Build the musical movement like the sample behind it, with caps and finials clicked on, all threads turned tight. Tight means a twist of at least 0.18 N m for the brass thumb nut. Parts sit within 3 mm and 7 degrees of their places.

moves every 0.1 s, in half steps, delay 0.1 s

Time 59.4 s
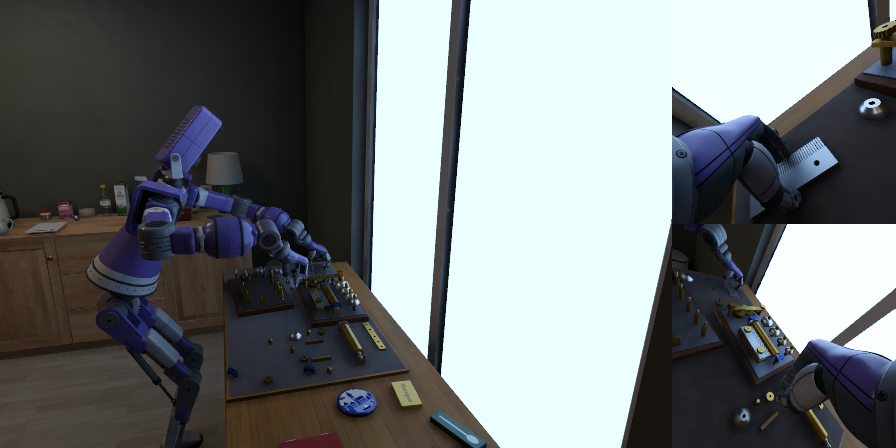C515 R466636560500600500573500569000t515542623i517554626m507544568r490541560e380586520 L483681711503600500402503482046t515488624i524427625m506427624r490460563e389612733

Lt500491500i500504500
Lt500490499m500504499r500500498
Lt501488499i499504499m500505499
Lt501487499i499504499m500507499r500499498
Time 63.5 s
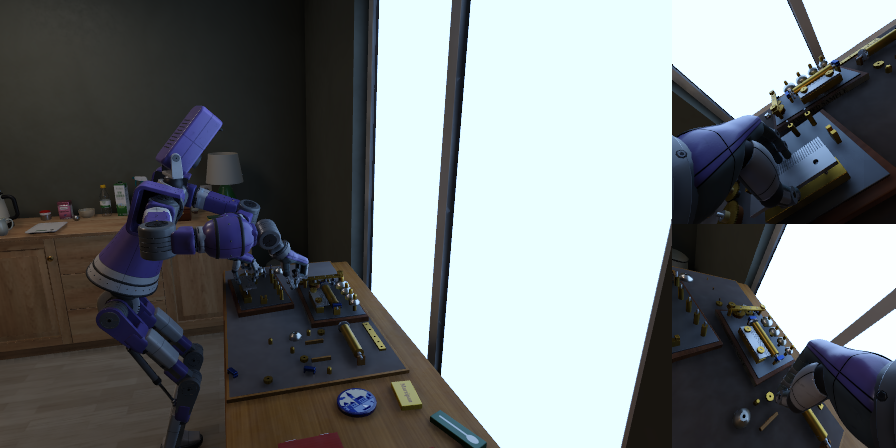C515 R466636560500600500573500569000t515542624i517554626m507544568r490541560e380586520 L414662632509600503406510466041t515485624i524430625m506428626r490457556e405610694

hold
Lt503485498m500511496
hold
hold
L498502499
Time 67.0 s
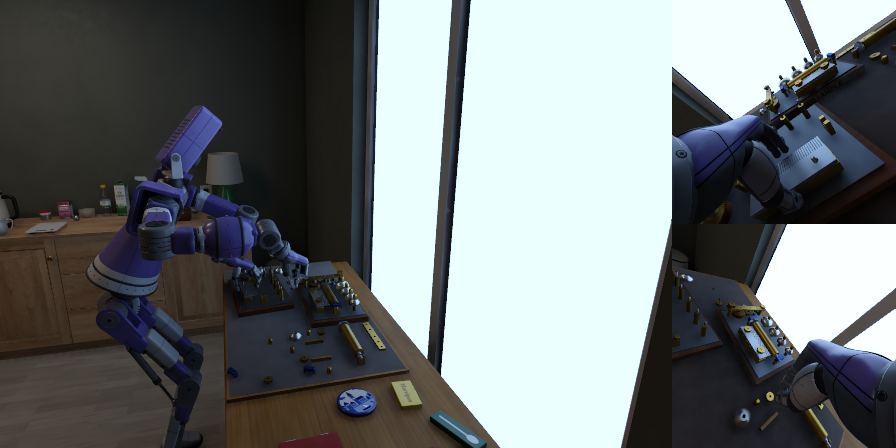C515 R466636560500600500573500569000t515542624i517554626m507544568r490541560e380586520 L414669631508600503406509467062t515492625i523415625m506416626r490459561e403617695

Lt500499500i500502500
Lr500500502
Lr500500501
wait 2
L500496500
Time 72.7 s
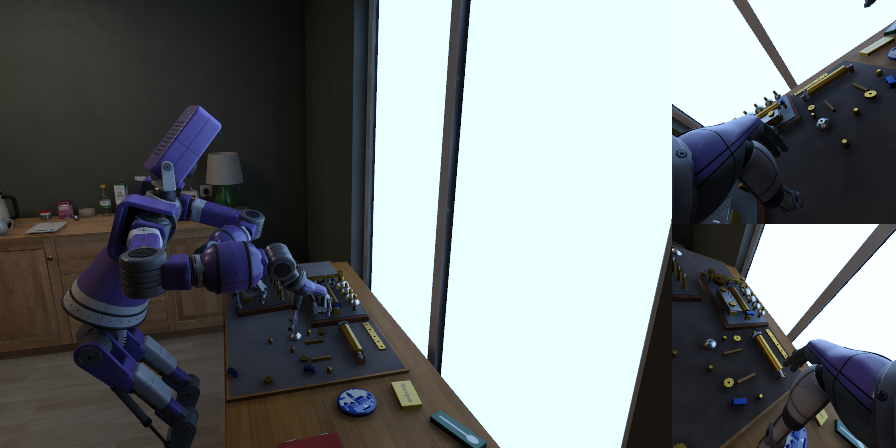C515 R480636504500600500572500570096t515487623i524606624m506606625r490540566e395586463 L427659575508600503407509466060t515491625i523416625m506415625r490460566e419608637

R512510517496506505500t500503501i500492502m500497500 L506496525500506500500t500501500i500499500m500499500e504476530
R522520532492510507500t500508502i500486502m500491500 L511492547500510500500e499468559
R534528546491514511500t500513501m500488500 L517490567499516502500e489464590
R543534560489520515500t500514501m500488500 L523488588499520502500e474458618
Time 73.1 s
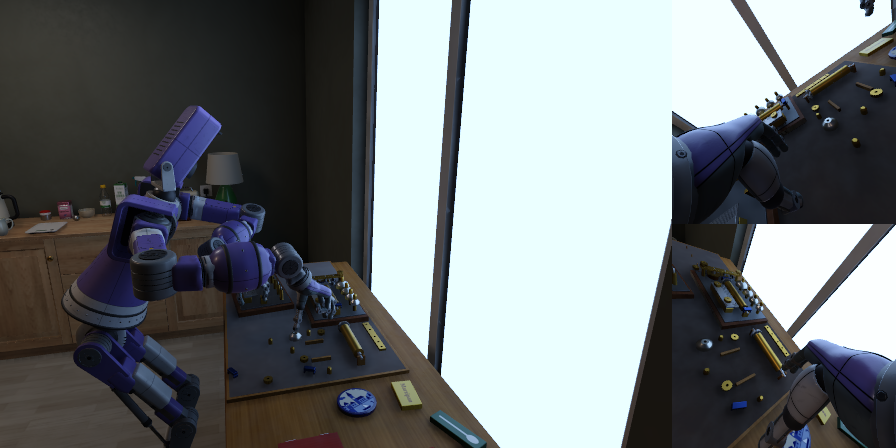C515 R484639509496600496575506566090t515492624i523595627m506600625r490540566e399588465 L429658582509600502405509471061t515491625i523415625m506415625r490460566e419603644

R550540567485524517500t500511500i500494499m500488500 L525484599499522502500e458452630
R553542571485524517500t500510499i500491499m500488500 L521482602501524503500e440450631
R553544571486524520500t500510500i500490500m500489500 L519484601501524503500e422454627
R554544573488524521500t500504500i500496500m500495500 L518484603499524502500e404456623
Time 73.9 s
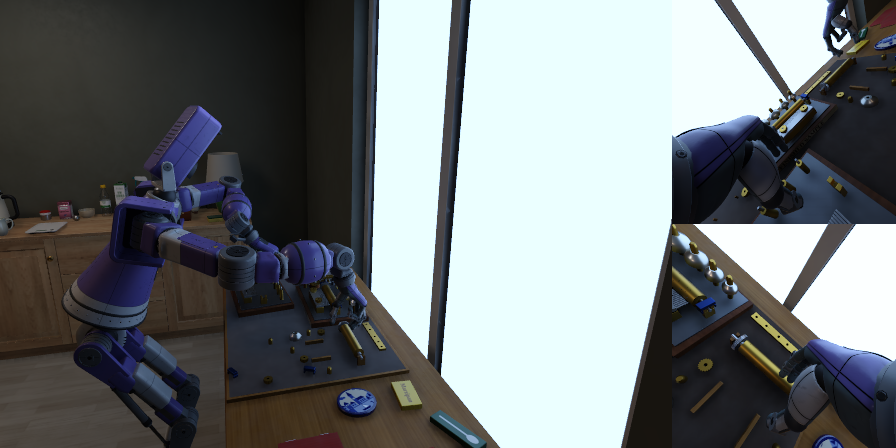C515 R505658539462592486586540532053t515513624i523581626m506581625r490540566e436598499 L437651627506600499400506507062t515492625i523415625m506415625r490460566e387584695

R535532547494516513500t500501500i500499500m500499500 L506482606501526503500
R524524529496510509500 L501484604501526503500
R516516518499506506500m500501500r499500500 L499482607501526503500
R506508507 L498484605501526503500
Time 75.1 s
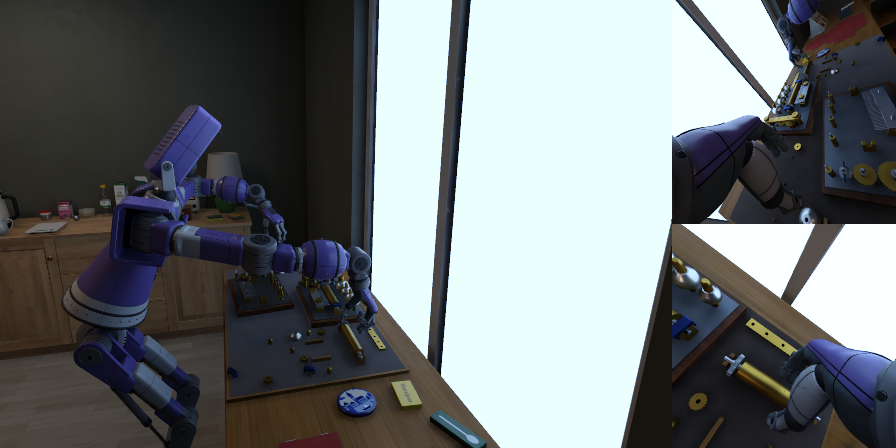C515 R512665548451587488584550521052t515513624i523580626m506581625r490540566e444599530 L432639696501600499421502561062t515492625i523415625m506415625r490460566e342583708

L480488572504520502500
L485490551502514501500
L489496533501510503500
L496498514
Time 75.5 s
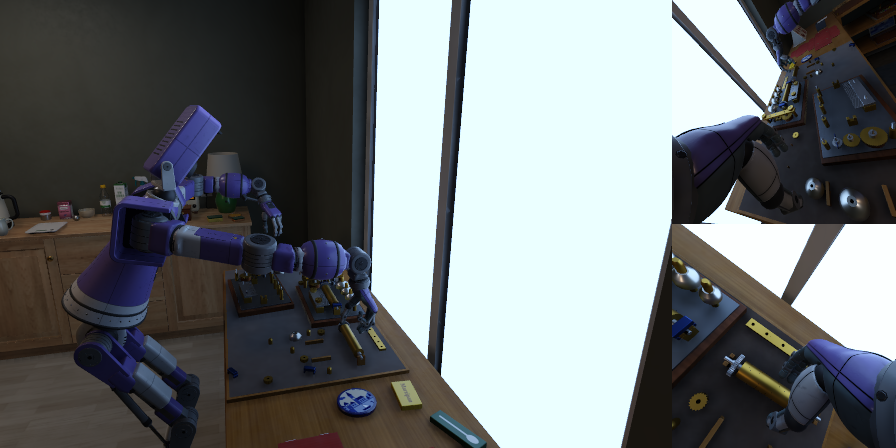C515 R512665548451587488584550521052t515513624i523580626m506581625r490540566e444599530 L428637710501600499430501572062t515492625i523415625m506415625r490460566e344582708

hold
hold
hold
hold
R501508503
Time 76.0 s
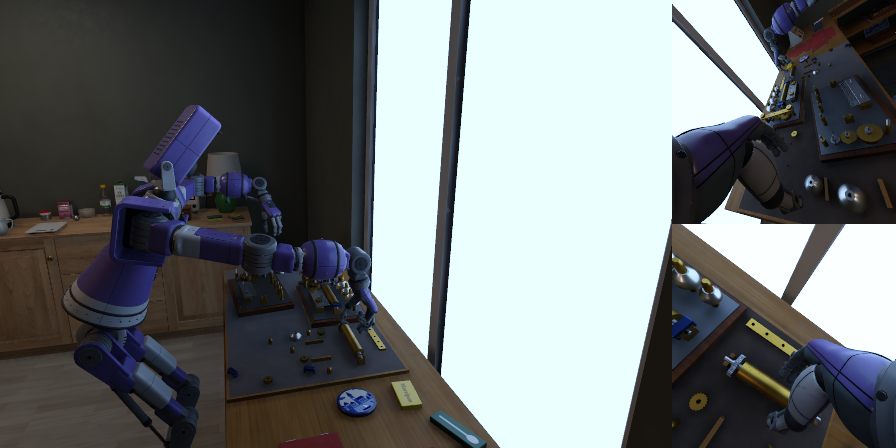C515 R512665548451587488584550521052t515513624i523580626m506581625r490540566e444599530 L428636711500600500431500572062t515492625i523415625m506415625r490460566e345582708

R501520503
R501530503498500499500
R501536503
R499536502
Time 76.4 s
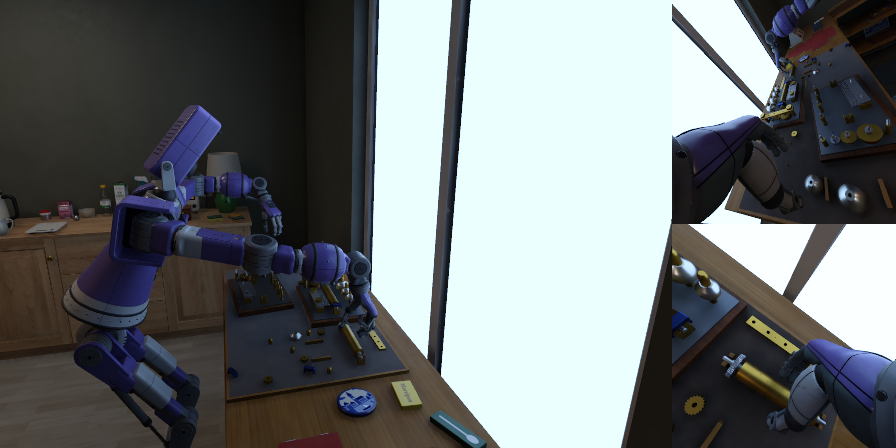C515 R512670548452587487584550521052t515513624i523580626m506581625r490540566e444601534 L428636711500600500431500572062t515492625i523415625m506415625r490460566e345582708

R497532501 L499500502
R498518499e499510506
Re500504496
R500500500
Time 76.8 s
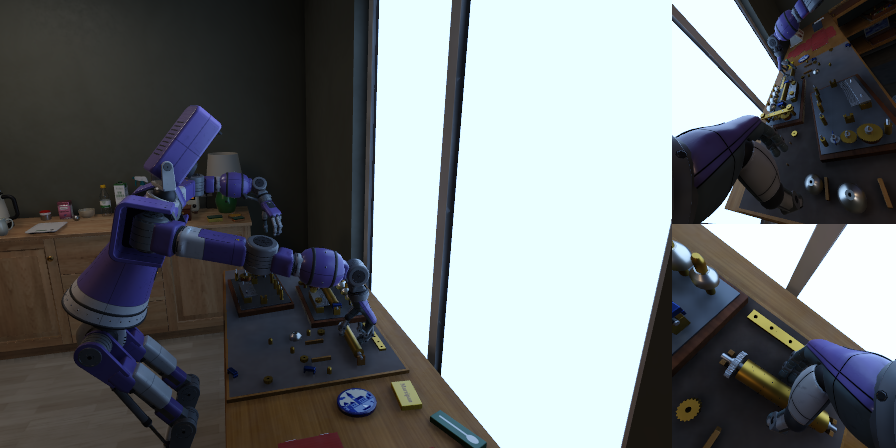C515 R511675549452587487584550521052t515513624i523580626m506581625r490540566e444604540 L428636711500600500431500572062t515492625i523415625m506415625r490460566e345582708

hold
hold
R500502500 L500502500
R497510501e502516490 L492520503502500505500e500530500
R497518501e498534481 L486540502503502512500e504556502
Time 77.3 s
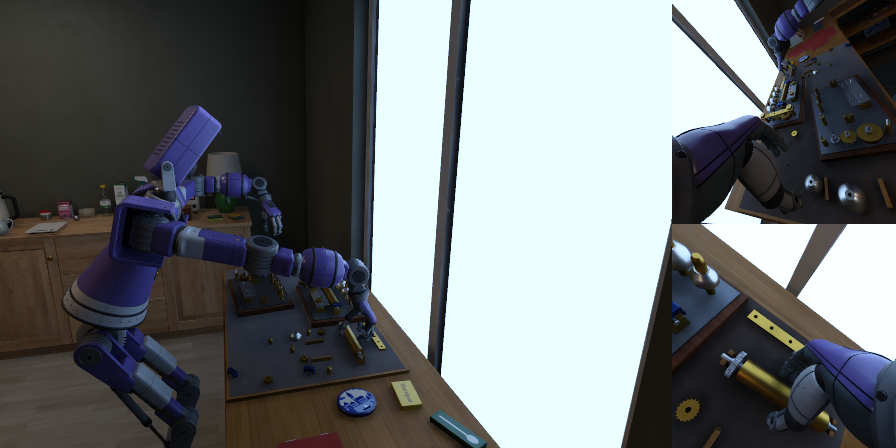C515 R512675549452587487584550521052t515513624i523580626m506581625r490540566e444604539 L428636711500600500431500572062t515492625i523415625m506415625r490460566e345582708

R501514498e497540483 L484546497502504514500e506568501
R503500497e498526495 L493528492499502506500e503564497
Ri500503500e499510502 L514474502497498488500e495542497
L519458507499496484500e496518498
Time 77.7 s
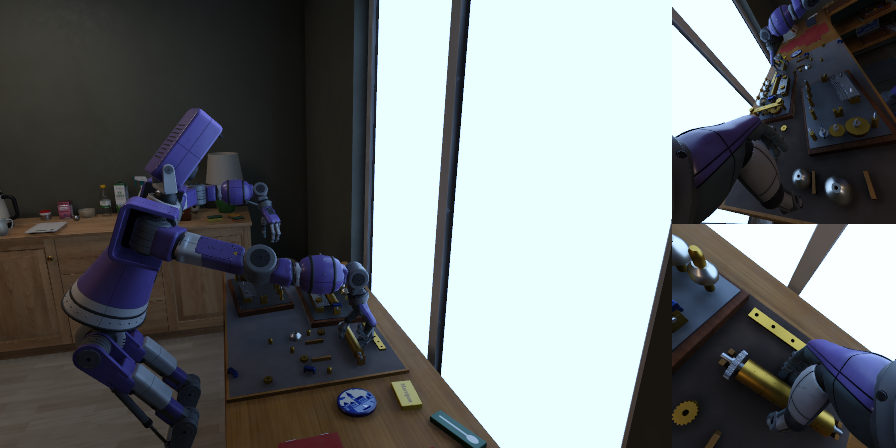C515 R511677549452587488584550521051t515513624i523578625m506580625r490540566e443610536 L425644711493600501433495574062t515492625i523415625m506415625r490460566e346594708

hold
Ri501501500
hold
R502500501
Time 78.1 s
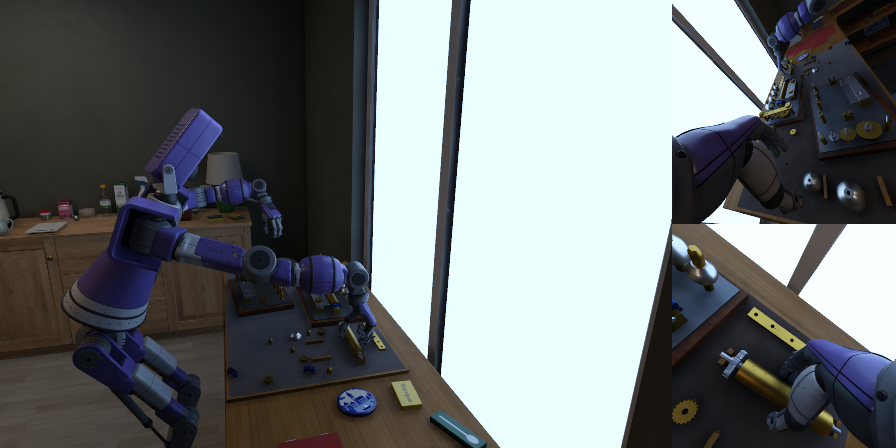C515 R511677549452587487584550521052t515513624i523580625m506581625r490540566e443610537 L428639711500600500431500572062t515492625i523415625m506415625r490460566e345596708

R502498501
hold
R502498501502500501500
Rt500501500i500499500m500499500
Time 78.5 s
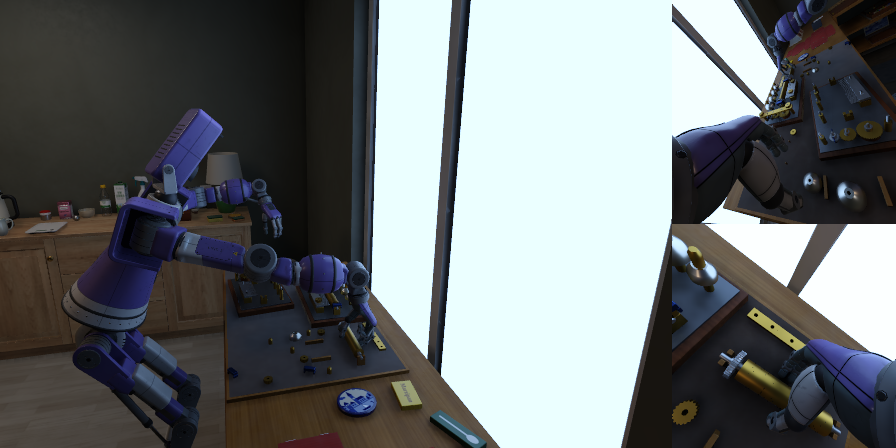C515 R512677549452587487584550521053t515513624i524581625m506581625r490540566e443609538 L428639711500600500431500572062t515492625i523415625m506415625r490460566e345596708

R500498500t500505500i499495500m500495500
hold
Rt500505500i500495500m500495500
Rt500504500i500495500m500495500
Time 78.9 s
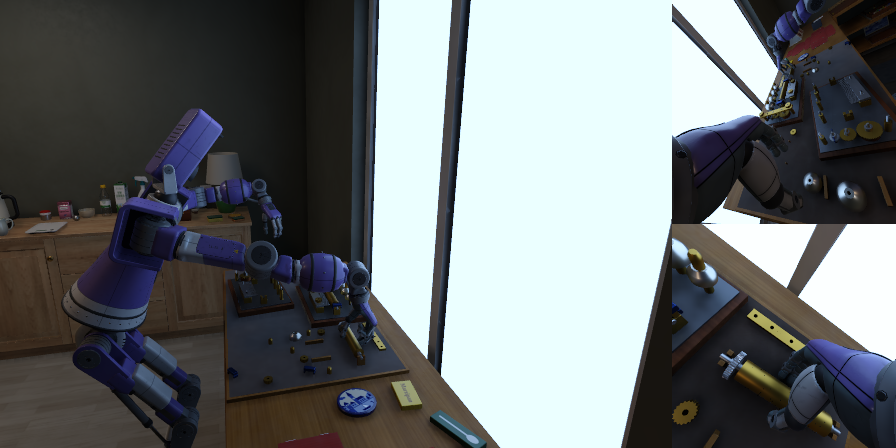C515 R512677549451587488584550521046t515516624i524577625m506577625r490540566e444608539 L428639711500600500431500572062t515492625i523415625m506415625r490460566e345596708

Rt500504500i500495500m500495500
Rt500504500i500495500m500495500
Rt500504500i500495500m500495500
Rt500504500i500495500m500495500
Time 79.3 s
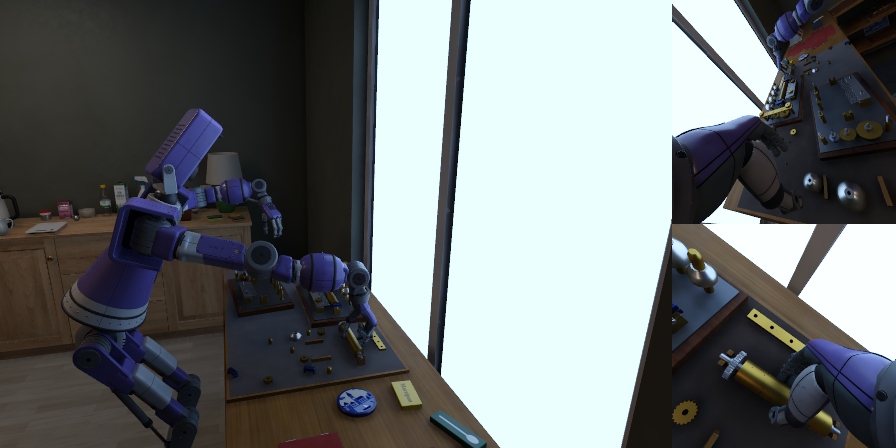C515 R512677549451587488584550521035t515521625i524571625m506571625r490540566e444608539 L428639711500600500431500572062t515492625i523415625m506415625r490460566e345596708

Rt500505500i500495500m500495500
Rt500505500i500499500m500499500
Rt500502499i500498499m500499499
Rt500510498i499494499m500495498r500501498
Rt501517495i499490497m500490496r500500497
Rt501521494i498488497m500489496
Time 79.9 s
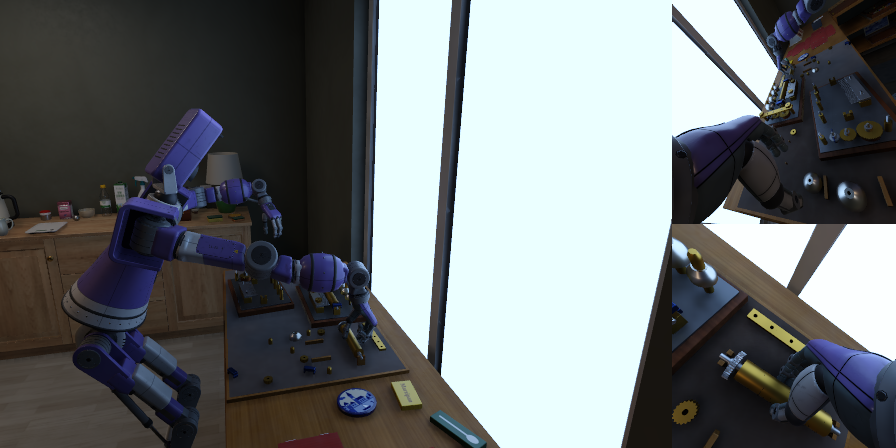C515 R512677549451587488584550521028t515525624i524568625m506568625r490540566e444608539 L428639711500600500431500572062t515492625i523415625m506415625r490460566e345596708

Rr500500497
Rt502521494m499489496r500500497
Ri499488497
Rr500501497
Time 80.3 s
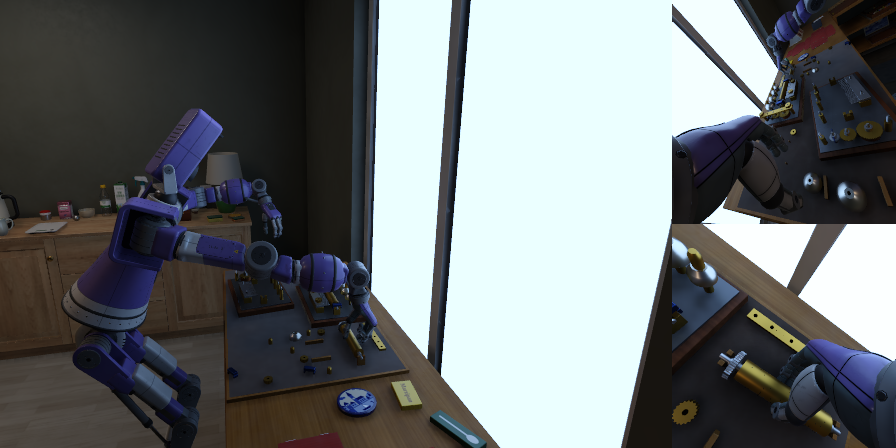C515 R512677549451587488584550521026t515526624i523567625m507567625r490540562e444608539 L428639711500600500431500572062t515492625i523415625m506415625r490460566e345596708

hold
R500492500
R500482500r500501497
R499466502
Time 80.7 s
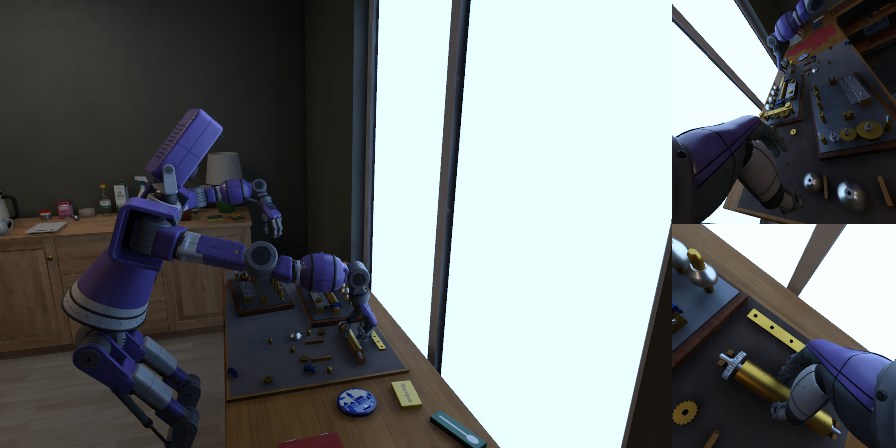C515 R512676549451587488584550521026t515526624i524566626m506567625r490541559e444608538 L428639711500600500431500572062t515492625i523415625m506415625r490460566e345596708

R496448505
R487436514r500501499
R474432528
R458436542
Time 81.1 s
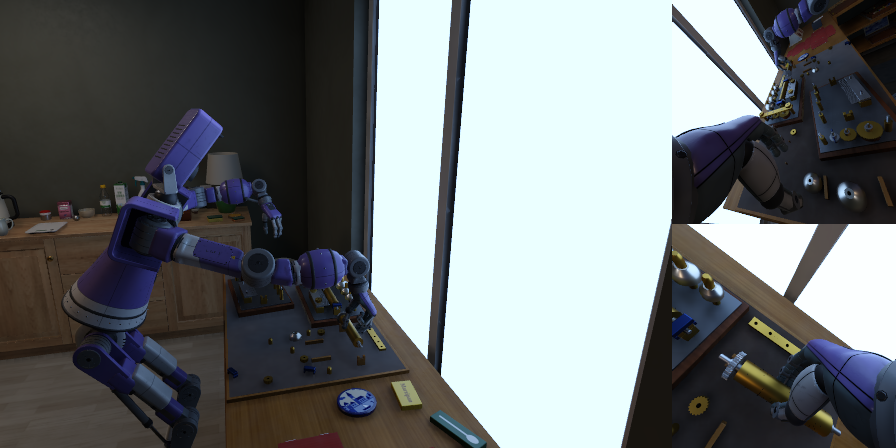C515 R511667550452587488584550521026t515526624i524566626m506567625r490542556e442612531 L428639711500600500431500572062t515492625i523415625m506415625r490460566e345596708

R444446555500498500500
R434462566
R428474575501498503500
R425484578501496503500
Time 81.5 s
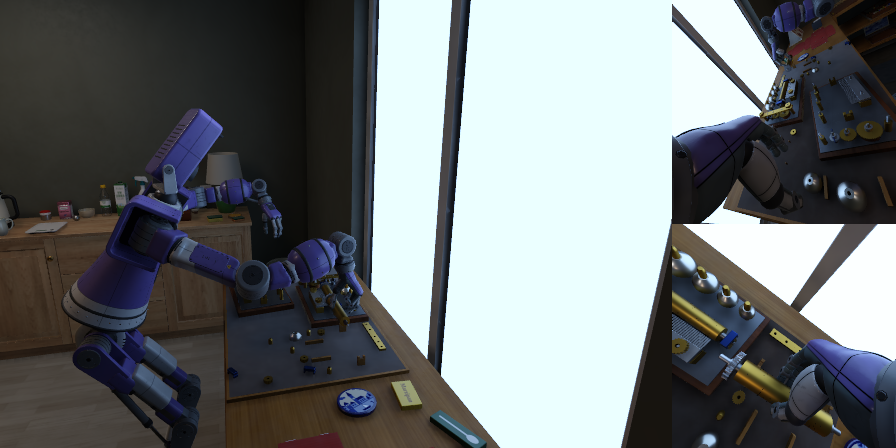C515 R499655561453587487584549522026t515526624i524566626m506567625r490543556e439619526 L428639711500600500431500572062t515492625i523415625m506415625r490460566e345596708

R425488578e492520507
R426492578e500502500
R426492580500498500500e506490501
R426492580e508482506
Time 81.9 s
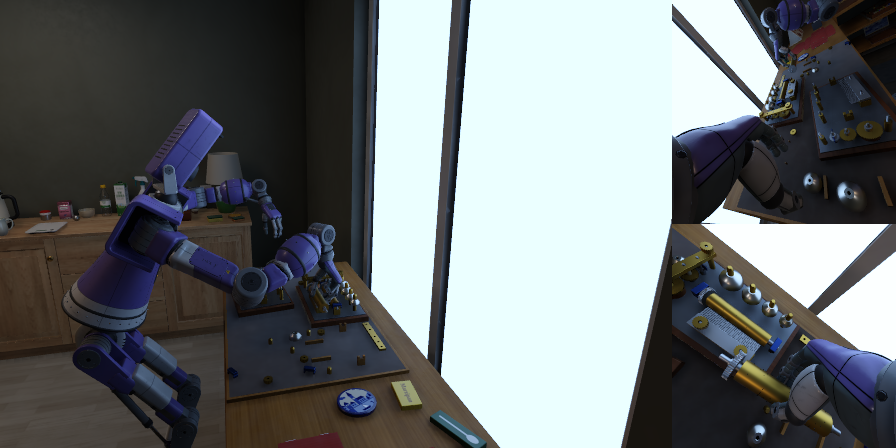C515 R483653578452587486584550523026t515526624i524566626m506567625r490543556e437623527 L428639711500600500431500572062t515492625i523415625m506415625r490460566e345596708

R424492579501496503500e512476512
R426492580e515470520
R423496581e516466527
R426496580502498501500e517462534
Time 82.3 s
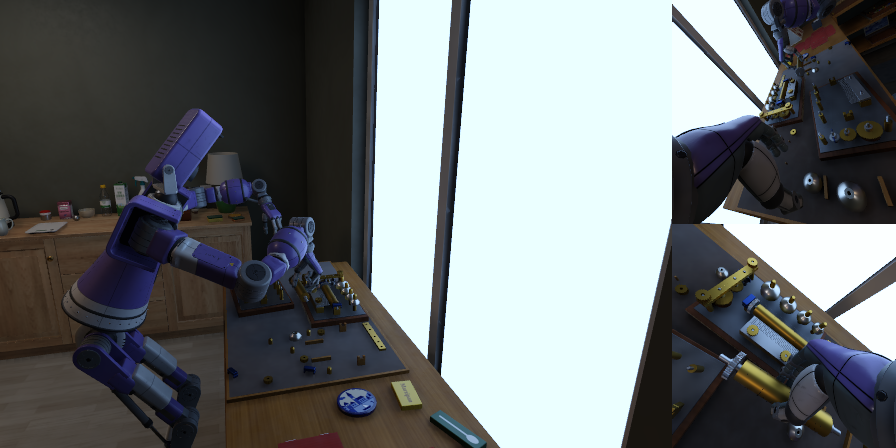C515 R466652594453587485583550525026t515526624i524566626m506567625r490543556e440619529 L428639711500600500431500572062t515492625i523415625m506415625r490460566e345596708

R426496578e516460541
R425496578502498501500e511472553
R424496579502496501500e502484563 L500498500
R425498578e502474567
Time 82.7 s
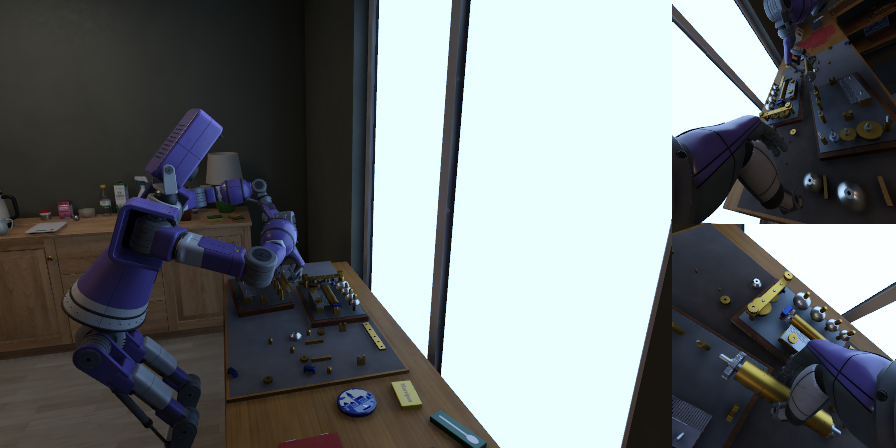C515 R450651611453587485583550526026t515526624i524566626m506567625r490543556e443611538 L428639711500600500431500572062t515492625i523415625m506415625r490460566e345596708

R427498577500498500500e501462569
R430502571e492478569
R433506568502498501500e483498569
R449520554e481512555
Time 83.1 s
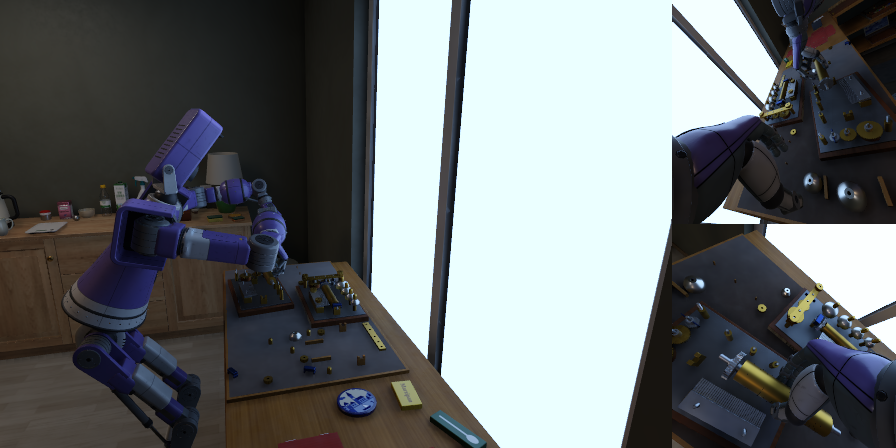C515 R433652628453587484582550528026t515526624i524566626m506567625r490543556e442606554 L428639711500600500431500572062t515492625i523415625m506415625r490460566e345596708

R463536538500498500500e482520538
R479544521e486522520
R491550511e490524507
R499540502
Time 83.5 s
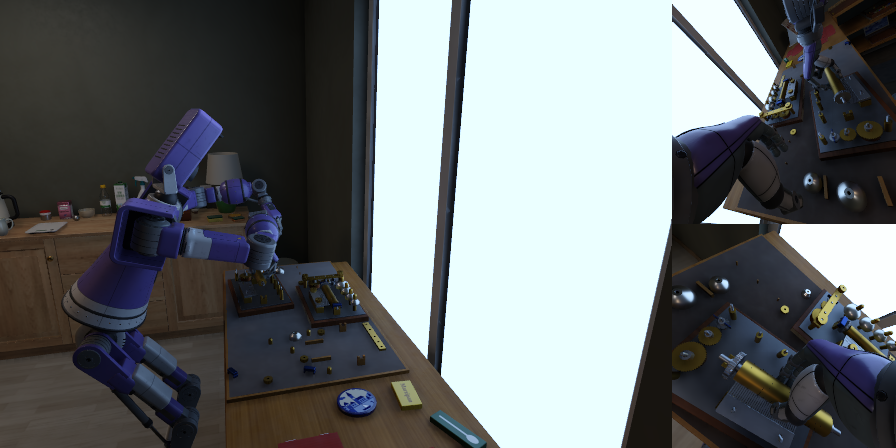C515 R425659637453587483582550529026t515526624i524566626m506567625r490543556e438610563 L428639711500600500431500572062t515492625i523415625m506415625r490460566e345596708

R500528500
R500514500
hold
hold
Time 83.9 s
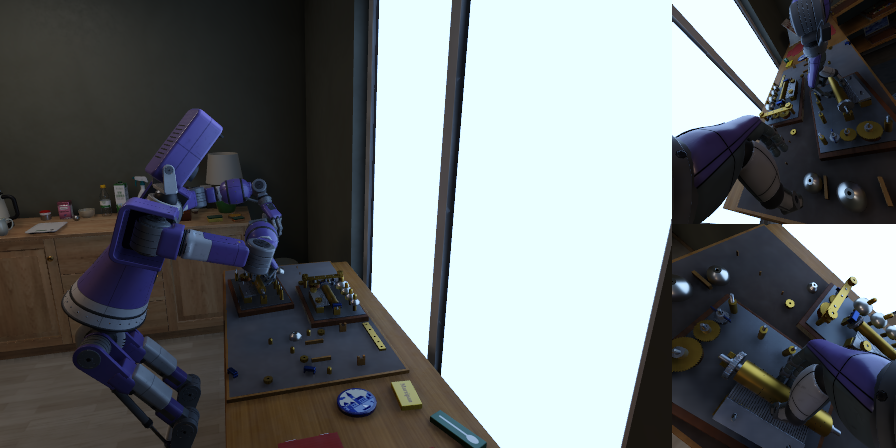C515 R424666637453587483582550529026t515526624i524566626m506567625r490543556e437613563 L428639711500600500431500572062t515492625i523415625m506415625r490460566e345596708

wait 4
R502500501
R504504502
R502508501
R500510500
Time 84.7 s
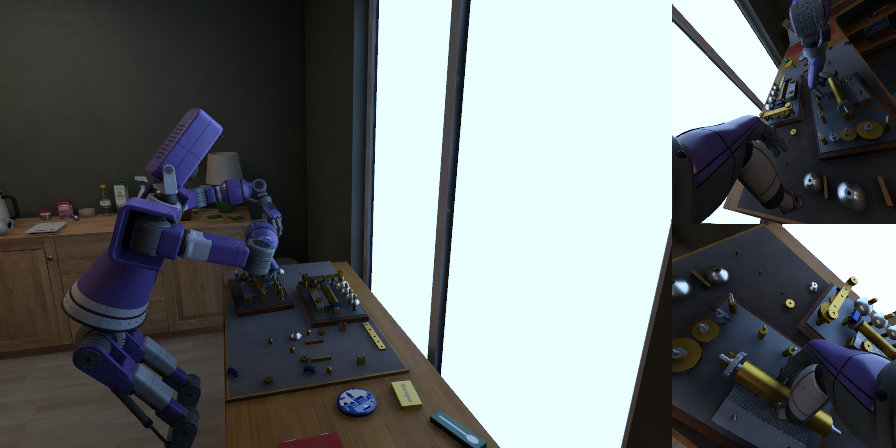C515 R425666638453587483582550529026t515526624i524566626m506567625r490543556e437613563 L428639711500600500431500572062t515492625i523415625m506415625r490460566e345596708

R500508500
R500506500
hold
hold
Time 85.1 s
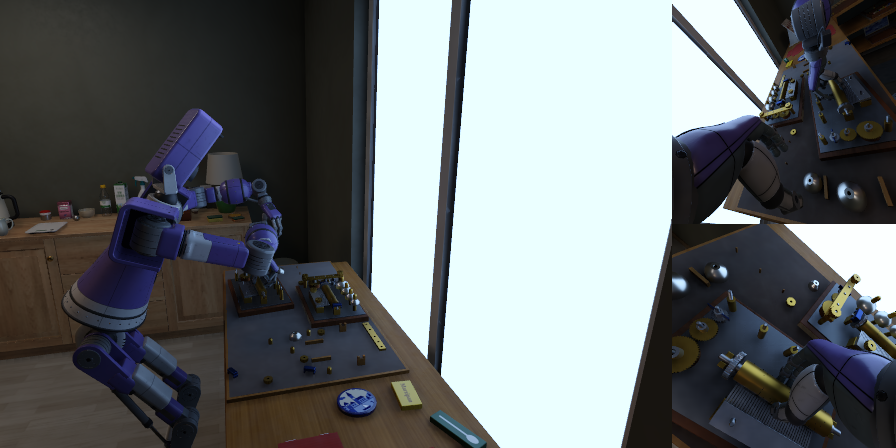C515 R425668638453587483582550529026t515526624i524566626m506567625r490543556e437614563 L428639711500600500431500572062t515492625i523415625m506415625r490460566e345596708

hold
R500502500
R502506501
R502508501i498488496m500490497
R500506500
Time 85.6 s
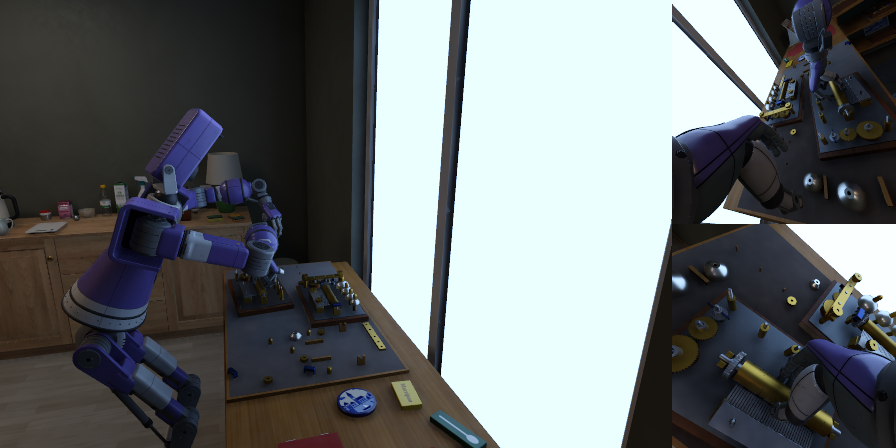C515 R425669638453587483582550529026t515526624i524566626m506566625r490543556e437615563 L428639711500600500431500572062t515492625i523415625m506415625r490460566e345596708

R501504498
hold
hold
hold
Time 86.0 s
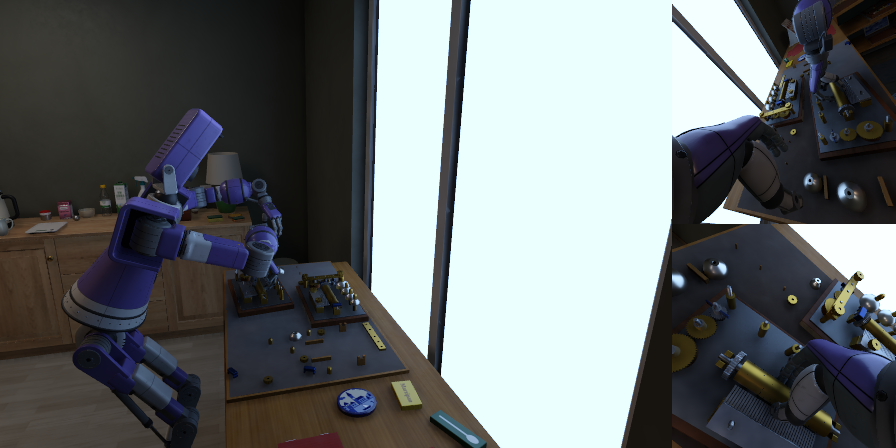C515 R425671638453587483582550529026t515525624i523566625m506567625r490543556e436616563 L428639711500600500431500572062t515492625i523415625m506415625r490460566e345596708

R500500500t501511497i499494498m499495498
Rt500501500i500499500m500499500
Rt500499500i500501500m500501500
Rt500499500i500502500m500502500
Rt500499500i500502500m500503500
Rt500498500i500503500m500503500
Rt500493500i500507500m500507500r500499504
Rt500495500r500498506
Rr500497507
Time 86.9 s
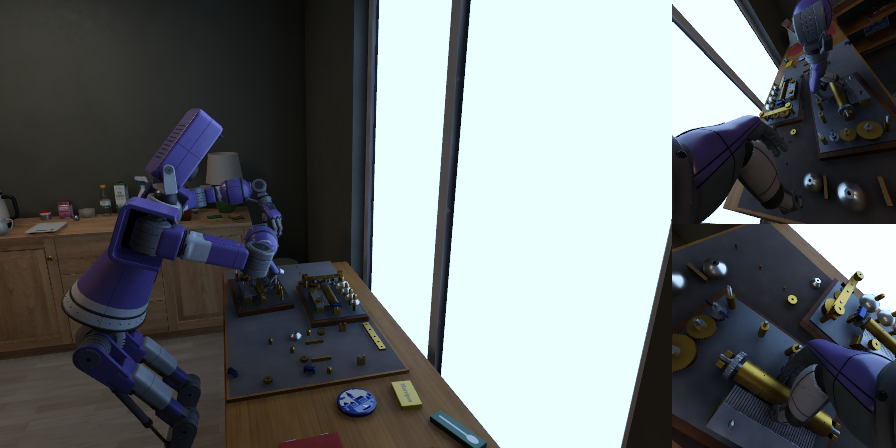C515 R425671638453587483582550529035t515521625i524571625m507571626r490543557e436616563 L428639711500600500431500572062t515492625i523415625m506415625r490460566e345596708

Rr500499505
Rr500500504
hold
hold
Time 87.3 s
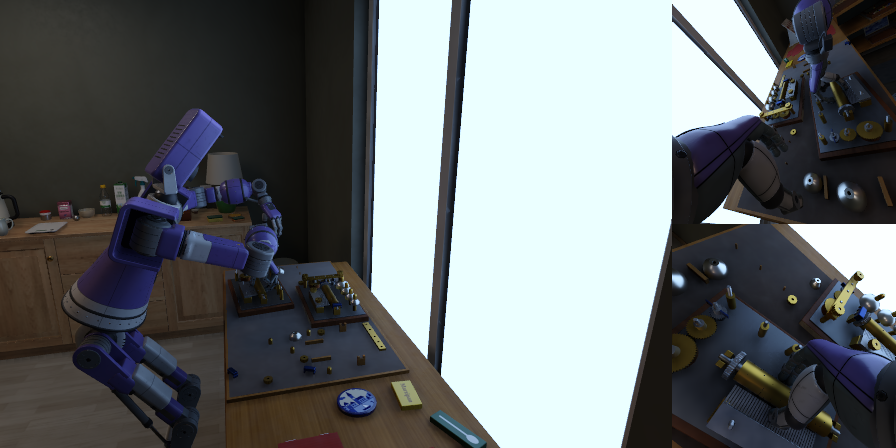C515 R425671638453587483582550529043t515518625i524575625m507576626r490540564e436616563 L428639711500600500431500572062t515492625i523415625m506415625r490460566e345596708

R500498500
R502496501
R504490502
R507482503
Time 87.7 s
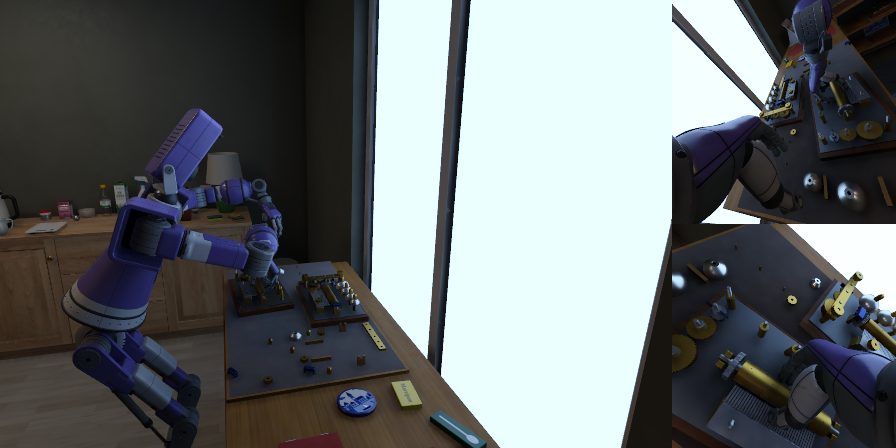C515 R425670638453587483582550529043t515518625i523575625m507576626r490541565e437615563 L428639711500600500431500572062t515492625i523415625m506415625r490460566e345596708

R513474506
R514468504
R511462505
R509466504
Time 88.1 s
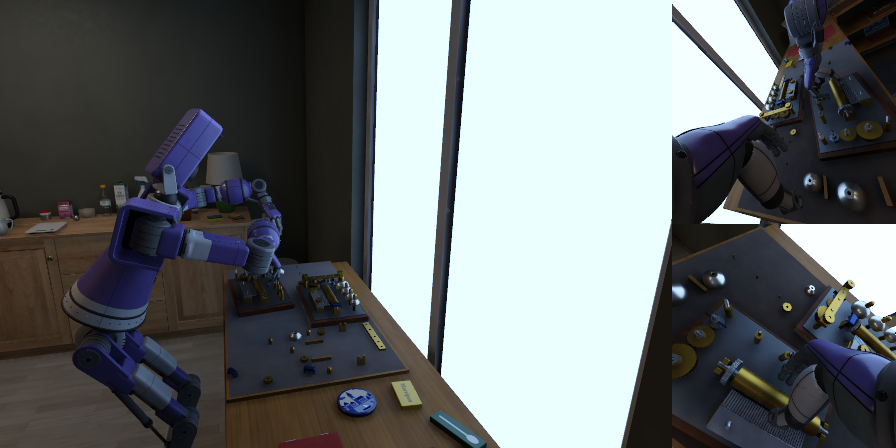C515 R427664638453587483582550529043t515518625i523575625m507576626r490541565e437613563 L428639711500600500431500572062t515492625i523415625m506415625r490460566e345596708

R505474503
R500484500
hold
hold
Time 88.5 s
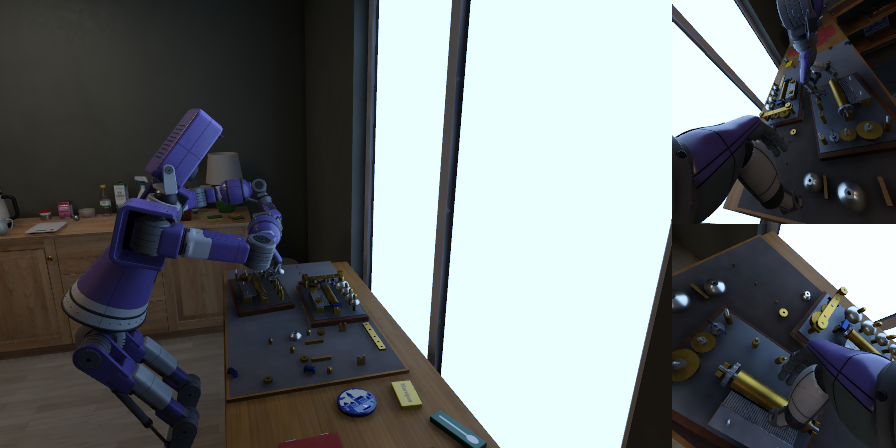C515 R428659639453587483582550529043t515518625i523575625m507576626r490541565e438610564 L428639711500600500431500572062t515492625i523415625m506415625r490460566e345596708

hold
Re507478499
Re514448498
Re514430502
